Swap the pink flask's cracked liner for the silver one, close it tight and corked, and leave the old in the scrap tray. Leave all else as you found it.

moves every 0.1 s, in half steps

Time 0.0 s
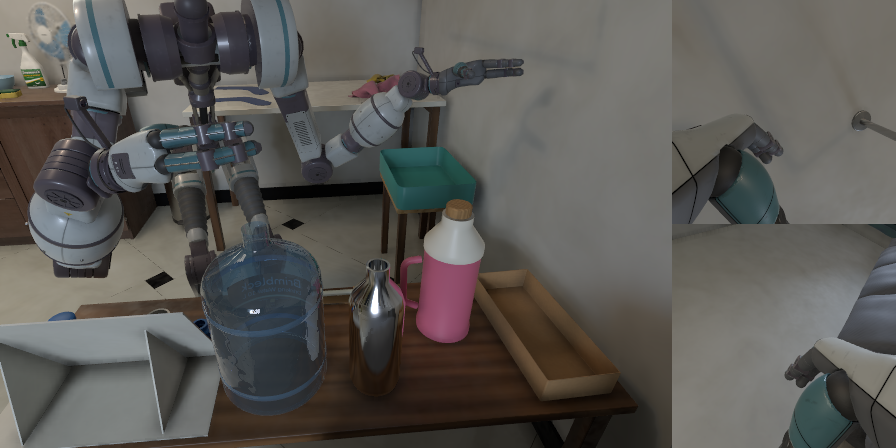C530 R460540379590492543541481411119t521486652i530630654m506630655e343630441 L599545520530484406405507469119t521513652i530370654m506370654e475633589

hold
R500502500 L500502500
Re498494507 Le492492500
R500502500e496486514 Le486484502
Re494478521 Le480476504
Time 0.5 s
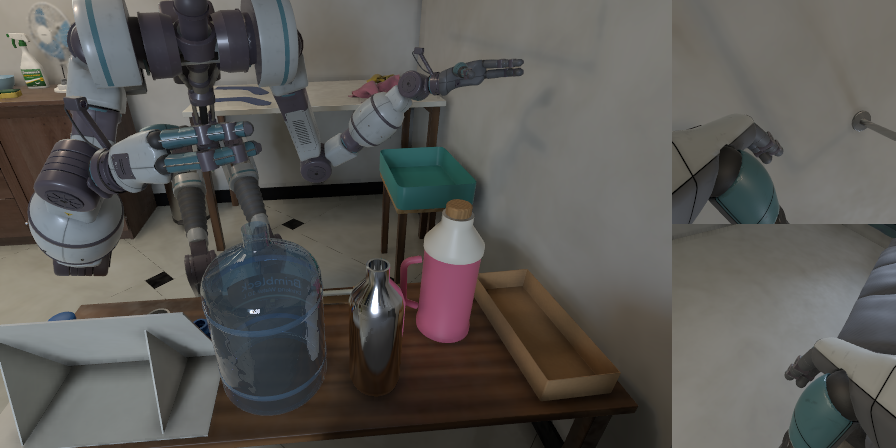C530 R460540379590492543541481411119t521486652i530630654m506630655e342629442 L599545520530484406405508469119t521513652i530370654m506370654e474631589

Re493476525 Le476472503
Re493472527 Le476468503
Re493472525 Le476466505
Re494472523 L500500500e479468506
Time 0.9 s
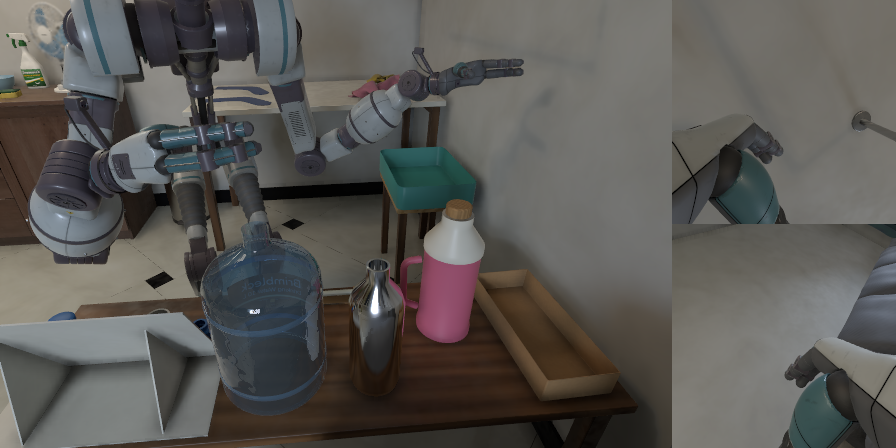C530 R460541379590492543541481411119t521486652i530630654m506630655e341624447 L599545520530484406405508469119t521513652i530370654m506370654e469625589

R500500500e495476520 Le483472505
Re498480515 Le487476504
R500498500 L500498500
hold
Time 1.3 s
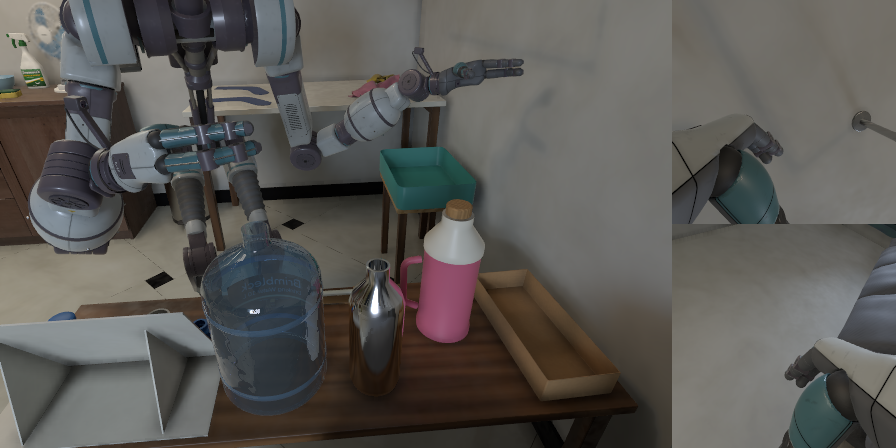C530 R460540379590492543541481411119t521486652i530630654m506630655e340620450 L599545520530484406405508469119t521513652i530370654m506370654e466620590

L500500500
hold
hold
hold
B500500505
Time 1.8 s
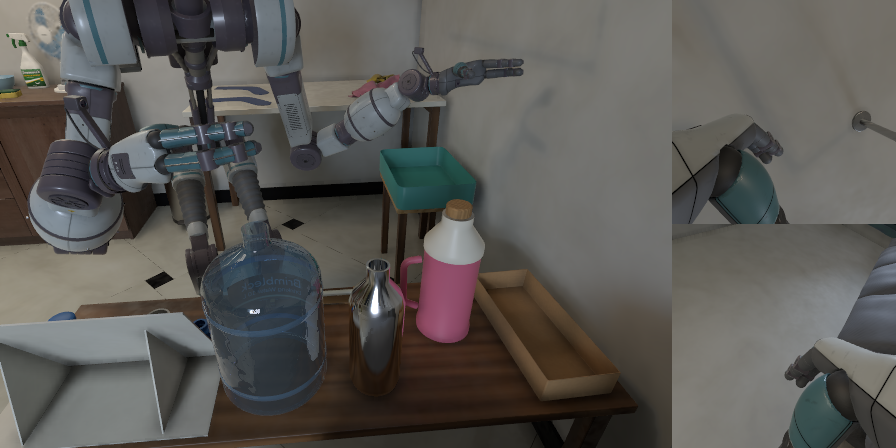C530 R460540379590492543541481411119t521486652i530630654m506630655e340620450 L599546520530484406405507469119t521513652i530370654m506370654e466620590

B500500518
B500500537
B500500553
B500500561
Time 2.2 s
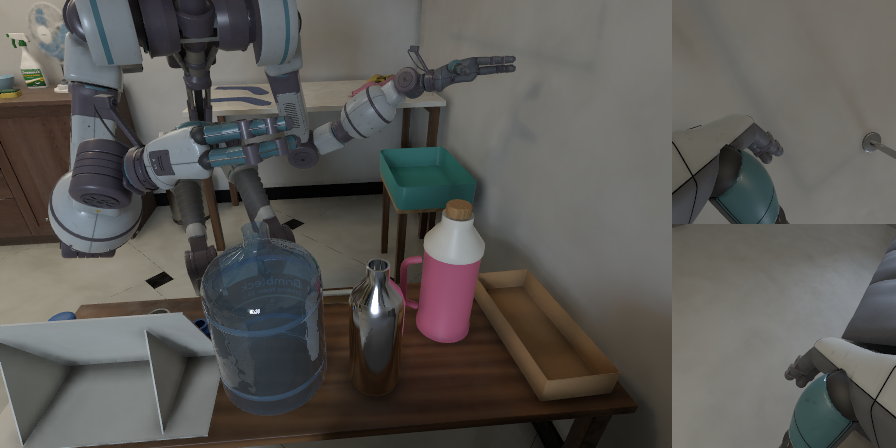C530 R474540385586492551549481415119t521486652i530630654m506630655e349620445 L600545538538484409408508461119t521513652i530370654m506370654e461620596

B500500561
R500500500 B500500553
B500500537
B500500517
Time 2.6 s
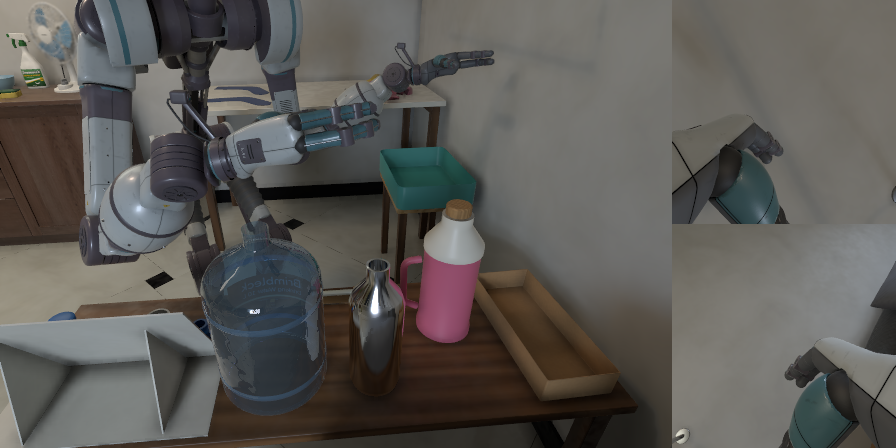C530 R497540399577492563561481423119t521486652i530630654m506630655e364620439 L598546569551484416415508447119t521513652i530370654m506370654e452620606

hold
hold
hold
hold
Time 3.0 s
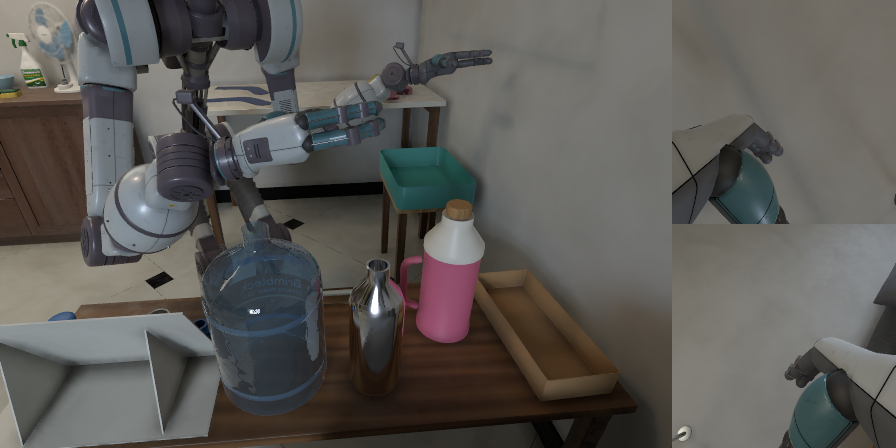C530 R497540399577492564562481423119t521486652i530630654m506630655e364620439 L598545570552484416416507447119t521513652i530370654m506370654e452620605

hold
Lt500501500i500498500
Lt500508497i500490496m500495498
Lt500518491i500482490m500489493
Lt501525483i500477483m500479485
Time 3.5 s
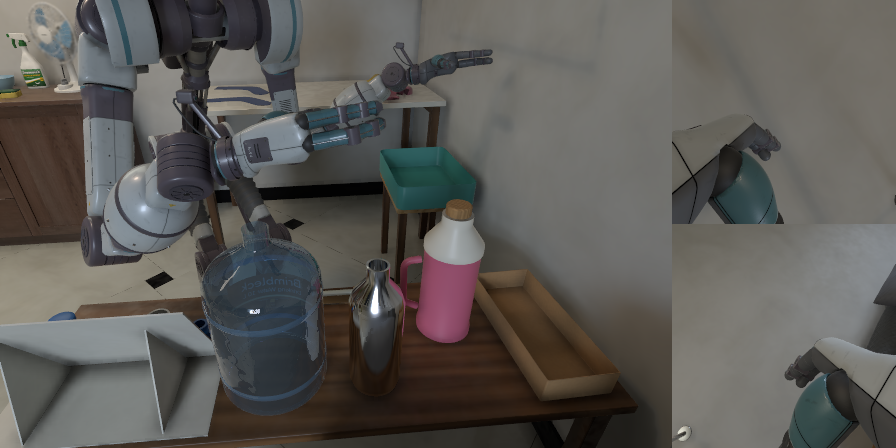C530 R497540399577492564562481423119t521486652i530630654m506630655e364620439 L598545570552484416416508447119t522526646i530358648m506362650e452620605

Lt502523482i500480483m500479483
Lt499513489m500486488
Lt499506493i500493491m500490491
Lt499502497
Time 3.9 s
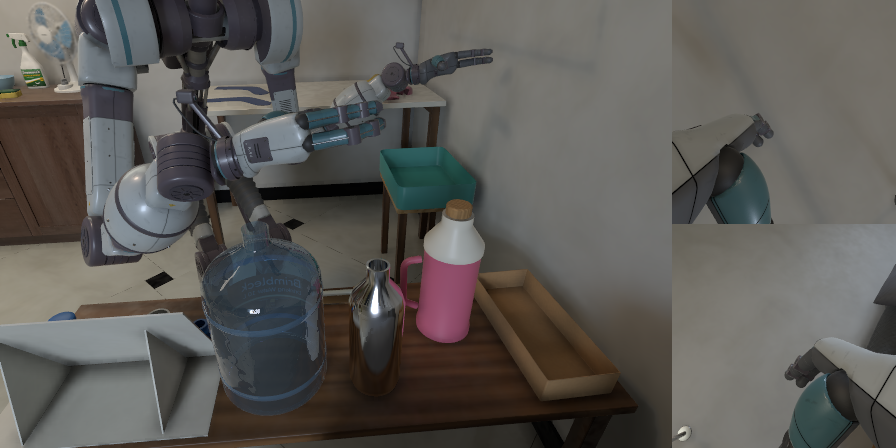C530 R497540399577492564562481423119t521486652i530630654m506630655e364620439 L598545570552484416416507447119t522544632i530342633m506343634e452620605

Lt500501498
hold
R504500501497496503500t500503501i500497501m500497500 L498504494501502502500t500497501i500503503m500503503
R511498503493488510500t500506501i500494501m500493500 L496512480503506503500t500493506i500507507m500507507
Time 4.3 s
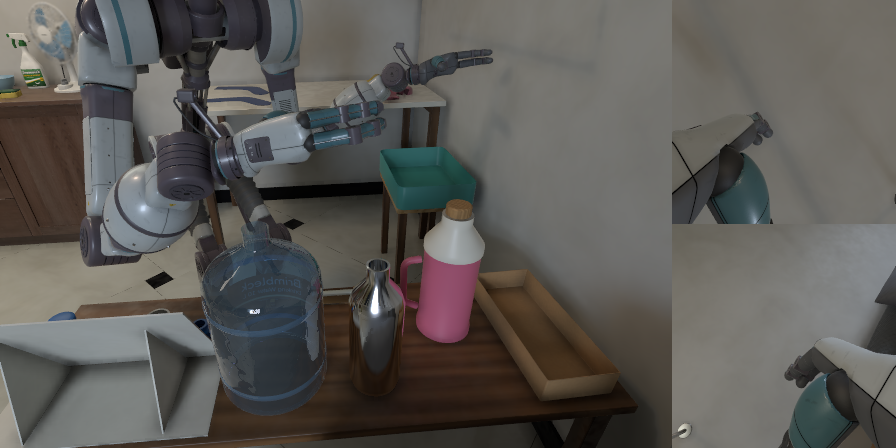C530 R498541400576494565563481425119t521488652i530628654m506628654e364619438 L597546569551485415415507448119t522543631i530342632m506342633e452620606

R524494505485476519500t500509501i500491501m500491500 L491526457507512504500t500490509i500509509m500510509
R543492512473464529500t500510500i500490500m500490500 L485542429512518505500t500489510i500511510m500511510
R557492517465456535500t500510500i500490500m500490500e565414374 L480554412512520507500t500489508i500511508m500510508
R567492522461452537500t500510500i500490500m500489500e590404382 L478562404512520507500t500494505i500503501m500501500
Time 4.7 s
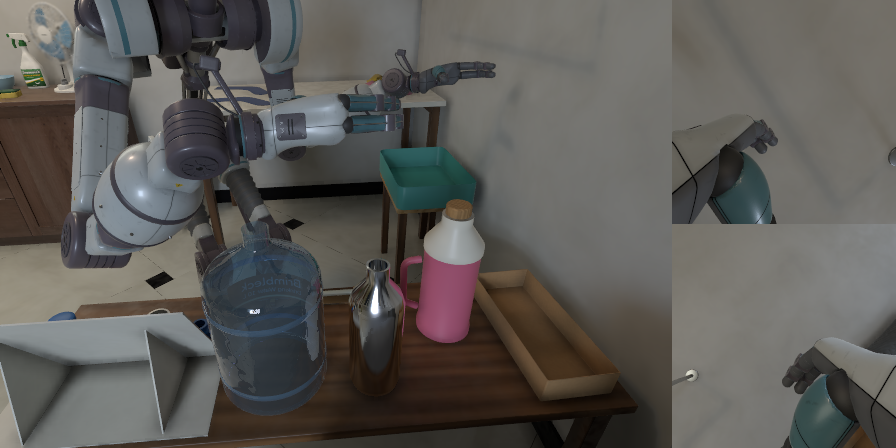C530 R506540403555521581584484448093t522501653i530614655m506615654e371607418 L594555554541493409409507458119t522530643i530355643m506354645e450618610

R572492527458450535500t500506500i500496500m500495500e604394392 L477564400514522506500t500505497i500501501m500501501
R577492529453450533500t500505500i500497500m500495500 L476566399514524506500t500503497i500502502m500502502
R579492533450450527500t500506500i500498500m500498500 L474568399514524506500t500501498i500503503
R581496535448450522500t500501500i500501500m500499500 L476568397514522506500
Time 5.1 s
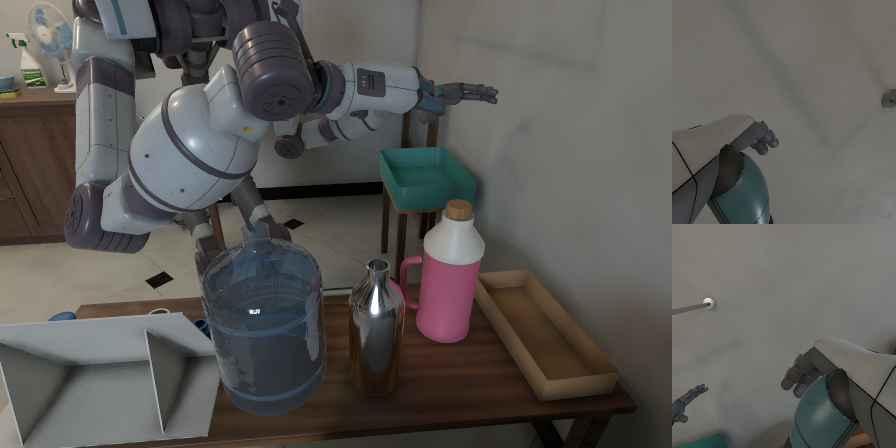C530 R520541410517556581599492485081t522508653i530609655m506610654e394584399 L588569533527503404404506474119t522532641i530357645m506356646e449617612

R582500538447450518500t500501500i500498500m500499500 L476568397514522504500t500499501
R585502540445450512500t500499500i500499500 L475568395514524504500
R586506544443450504500i500498500e618384490 L476570397514524504500e534500501
R584514544443450498500m500499500e605392502 L476568397514524504500t500497501e540504493
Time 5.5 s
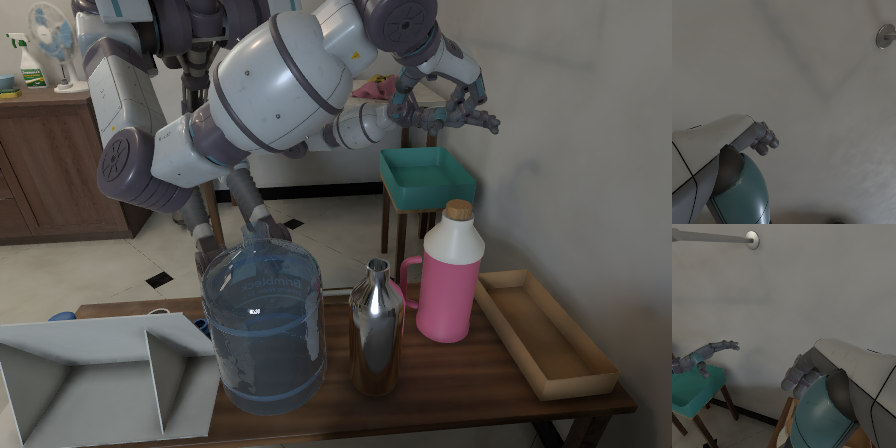C530 R536543417487583555597500524081t522508653i530609655m506609654e420560394 L583584511511513401401505490119t522531642i530357645m506356646e454617612

R581524543443450490500e594414516 L476568397514524504500t500495503i500503502m500502501e543504489
R579538541447450482500e581444528 L475568395513524502500t500487506i500510504m500506502e547502488
R575558541451452475500 L475568395513524502500t500499501i500499500m500500499e552504485
R562584534458454471500 L475568395513524502500i500496498m500498499e555506480
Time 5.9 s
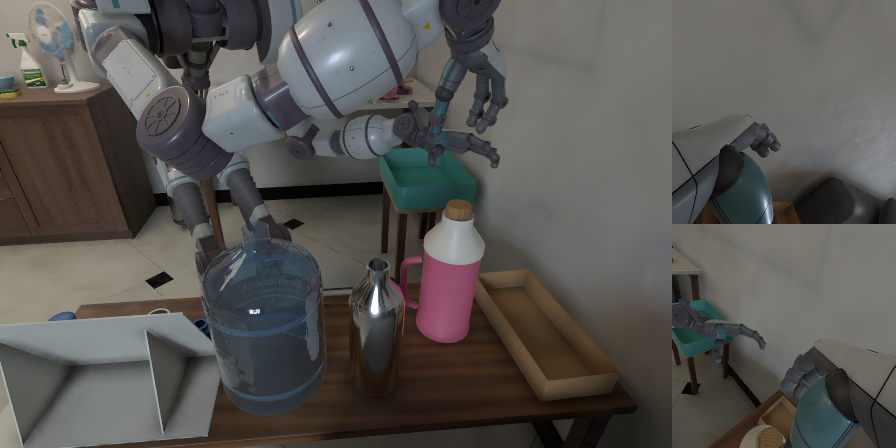C530 R550551423485597520585502552080t522508653i530608655m506608655e437547399 L578596492496520402400504505119t522522646i530363648m506360647e463618609

R547602524469460472500 L475566393513524502500e557506473
R529612514479472477500 L473566393513524500500e557506467
R515604508487484483500 L473564393513524500500
R506580505493490492500 L474562397513522500500
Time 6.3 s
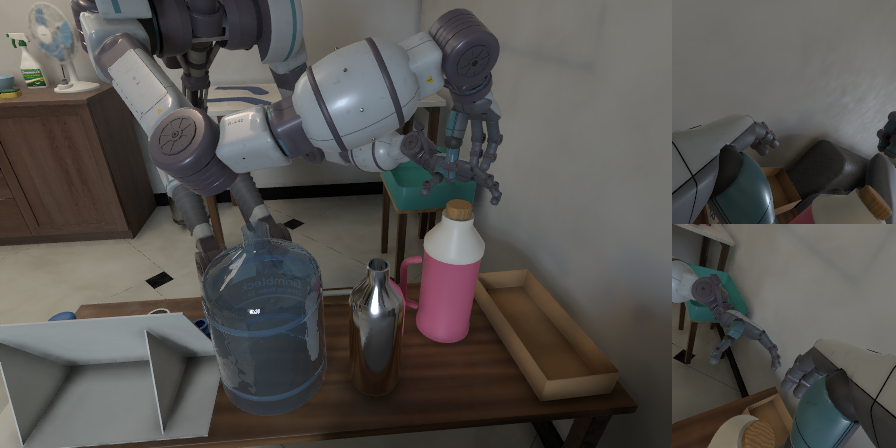C530 R558575426499600500571501570080t522508653i530608655m506608655e438556404 L571612467477529407403501524119t522527644i530357645m506357646e474620603

R502546501 L477552409510518499500
R500520500499498498500 L482536432508512500500
R498506501 L489520457
L494506481502502499500
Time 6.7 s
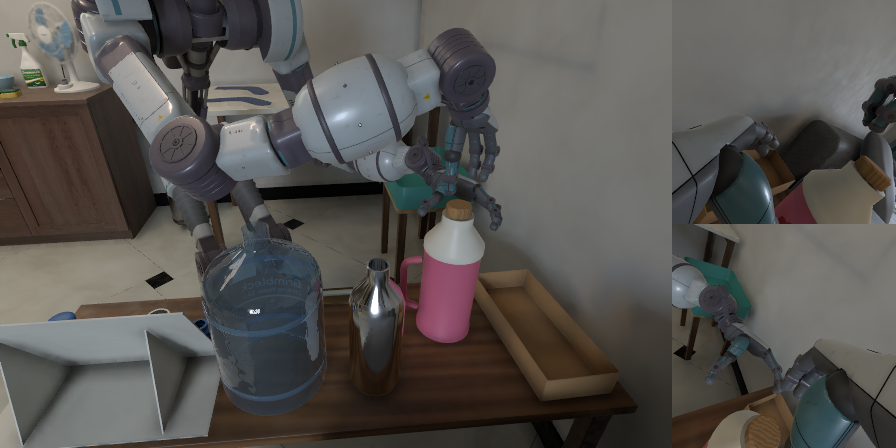C530 R558579426500600500570500571080t522508653i530608655m506608655e437560405 L567619455470533410405500531119t522527644i530357645m506357646e481621595

hold
hold
Rt500501500m500499500 L497510482t500499501i500501501m500501501
R500502500t500505500i500497500m500495500 L491520463t500495503i500505503m500504503
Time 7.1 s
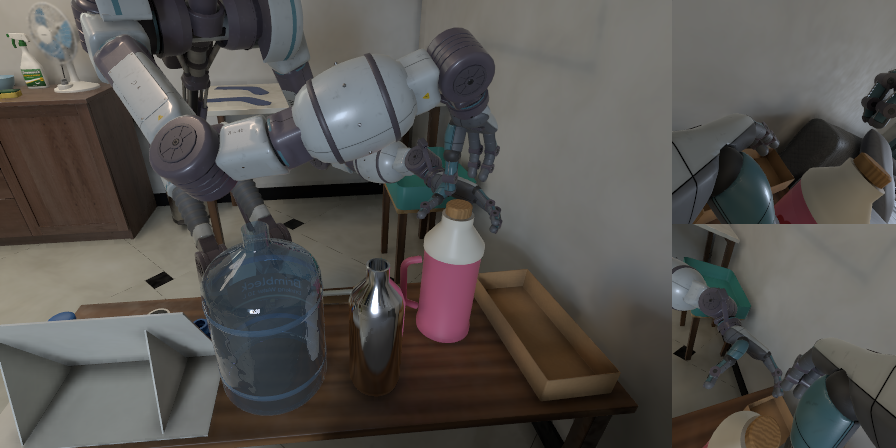C530 R558579426500600500570500571080t522508653i530608655m506608655e437560405 L567620452470533411405500532119t522526645i530358646m506357647e481622594

R499516498i500496500 L486530437i500506504m500505504
R501532496t500505500m500495500 L479536423502500499500m500504503
R501548498t500504500i500496500m500496500 L476534419
R499554498t500504500i500496500 L477528428
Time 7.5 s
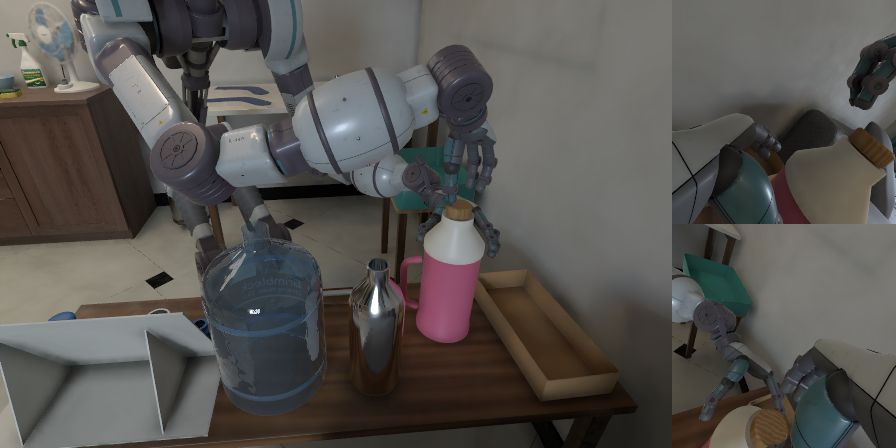C530 R558586426500600500570500571068t522514653i530603655m506602655e436562405 L563627437470534411405500532119t522522647i530363650m506362651e480625581

R498550501t500499500i500501500m500499500 L482520447t500500499i500502500m500501500
R500538500t500506500i500497500m500497500 L487514464t500494501i500506502m500504501
R500524500t500501500i500499500m500498500 L491508476t500498502i500503502m500504502
R500516500t500504500i500496500m500495500 L495506483t500498502m500504503
